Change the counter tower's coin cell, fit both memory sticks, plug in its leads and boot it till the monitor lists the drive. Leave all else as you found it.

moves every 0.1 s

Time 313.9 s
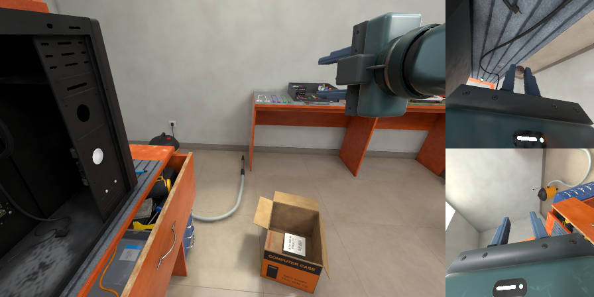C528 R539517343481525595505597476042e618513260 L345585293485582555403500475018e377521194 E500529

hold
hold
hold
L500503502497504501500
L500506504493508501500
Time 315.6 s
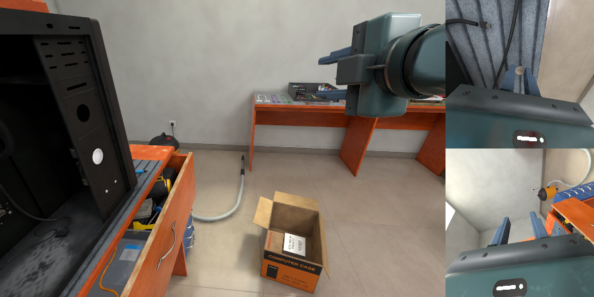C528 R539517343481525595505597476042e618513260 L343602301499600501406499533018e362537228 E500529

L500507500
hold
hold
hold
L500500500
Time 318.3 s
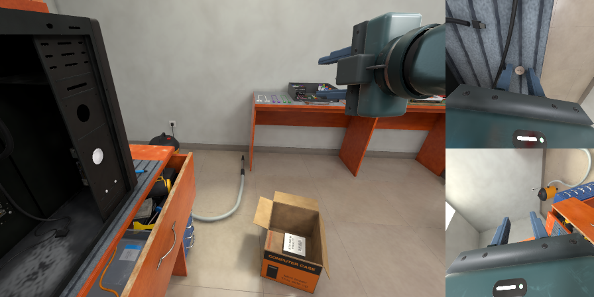C528 R539517343481525595505597476042e618513260 L343607301499600501406499534030e362538229 E500529

L501491506502500499500
L503487514504500498500
L506490526508501497500
L508495536511501496500
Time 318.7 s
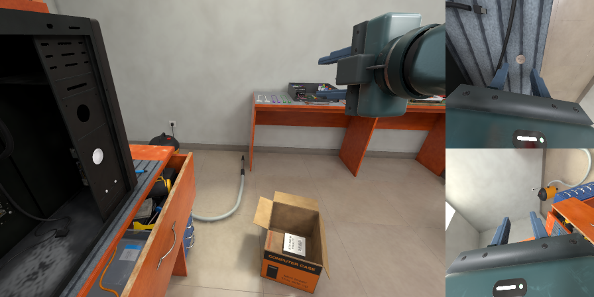C528 R539517343481525595505597476042e618513260 L344602307502600508406499534045e362540231 E500529

L508496541513500495500
L508495543514500495500
L508495541513500496500
L508496538512500496500
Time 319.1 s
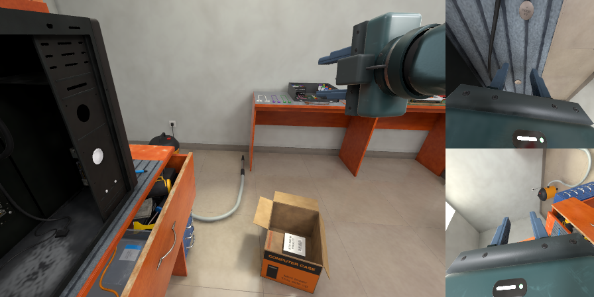C528 R539517343481525595505597476042e618513260 L348600325509596527406499534045e362547238 E500529

L507496534511500496500
L506496527509500497500
L503498514505500499500
L500500504
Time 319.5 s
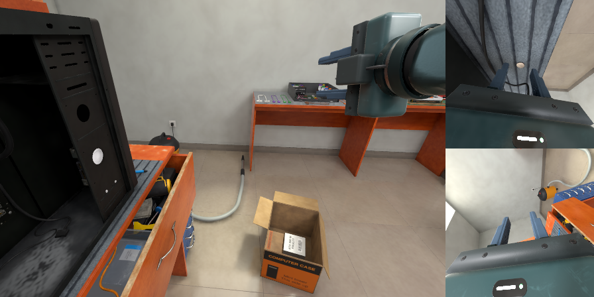C528 R539517343481525595505597476042e618513260 L350599337513591539406499534045e362551243 E500529

hold
hold
hold
L503504508498500501497
L505508516497500501500
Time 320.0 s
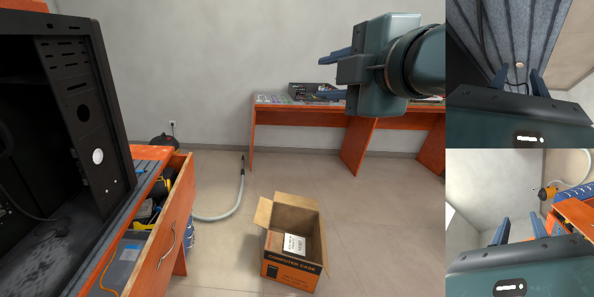C528 R539517343481525595505597476042e618513260 L351600338513592538406499534044e362553245 E500529

L504510514497500501497
L501509506499500501497
L500506501500500500497
L500502500500500500497
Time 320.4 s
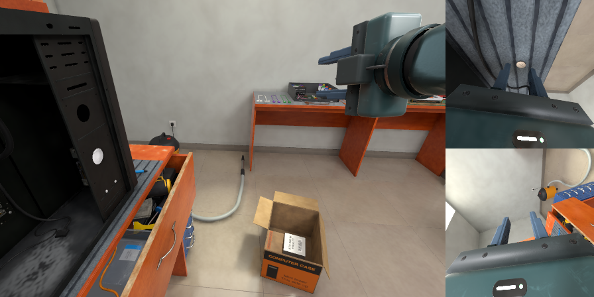C528 R539517343481525595505597476042e618513260 L352603342512593536406499534038e364556249 E500529

L500500501500500500497
L500500500500500500497
L500500500500500500497
L500501500500500500497
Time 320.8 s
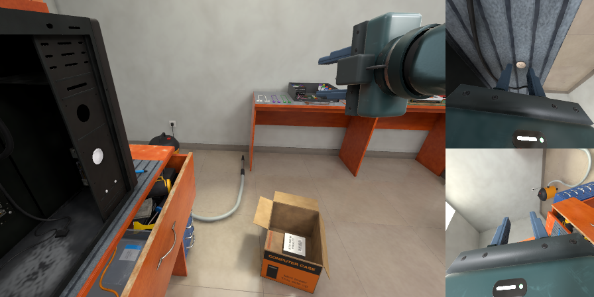C528 R539517343481525595505597476042e618513260 L352604342512593536406499534032e364556250 E500529

L500502500
L500503500
L500503500
L500503500
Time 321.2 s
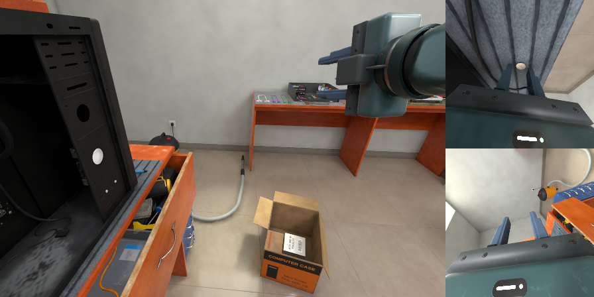C528 R539517343481525595505597476042e618513260 L352605342512593536406499534030e364557250 E500529

L500503500
L500503500
L500504500
L500504500
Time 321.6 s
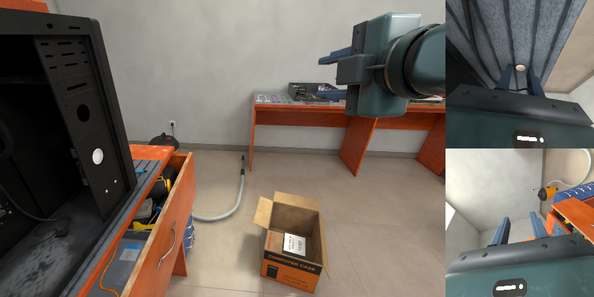C528 R539517343481525595505597476042e618513260 L352606342512593536406499534030e364557250 E500529

L500500500
hold
hold
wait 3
L500500500500499500497
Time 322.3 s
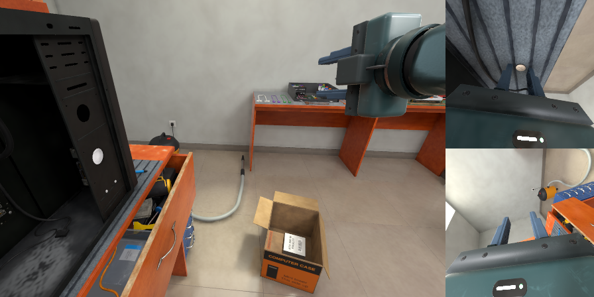C528 R539517343481525595505597476042e618513260 L352606342512593536406499534030e364557250 E500529

L500500500500499501496
hold
L500500500500500500497
hold
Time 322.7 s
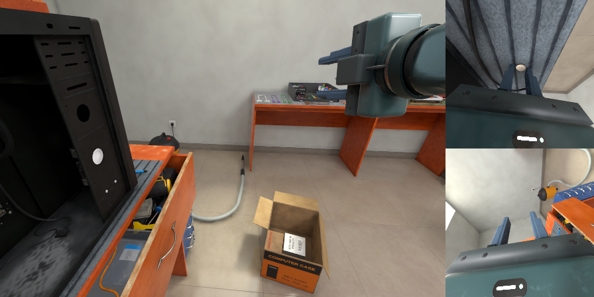C528 R539517343481525595505597476042e618513260 L352606342511593536406499533023e364557249 E500529

L500500500500500500497
hold
L500500500500500500497
hold
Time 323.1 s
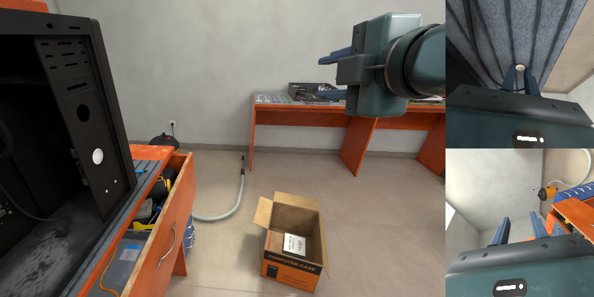C528 R539517343481525595505597476042e618513260 L352606342511593536406499533019e364557249 E500529

hold
L499498491
L498497481
L497497476
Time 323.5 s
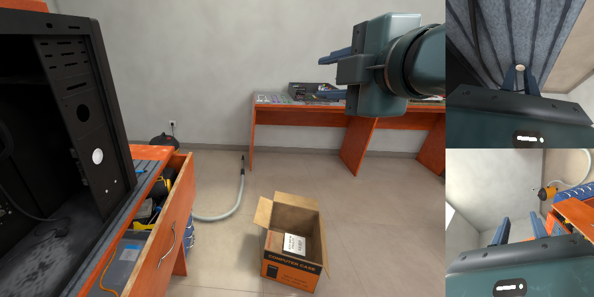C528 R539517343481525595505597476042e618513260 L351605338511593536406499533019e363554245 E500529

L498499474
L498500474
L497501474
L497501476
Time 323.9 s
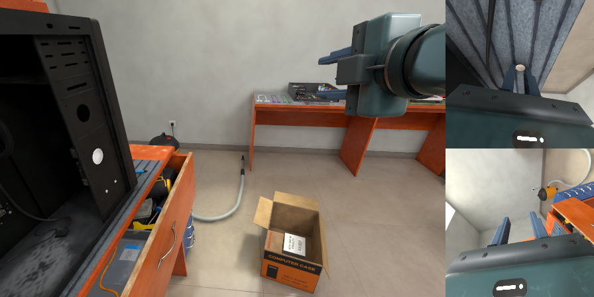C528 R539517343481525595505597476042e618513260 L350605327511593536406499533019e361544234 E500529

L498502478500500500511
L499502487
hold
hold
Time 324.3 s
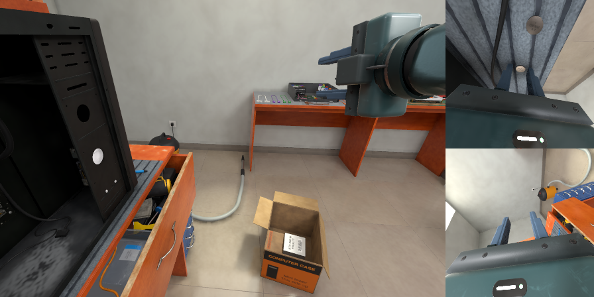C528 R539517343481525595505597476042e618513260 L350606321511593536406498533030e362538230 E500529

L500499501
L500493500499500500500
L500487499498500501500
L500490498493500502500
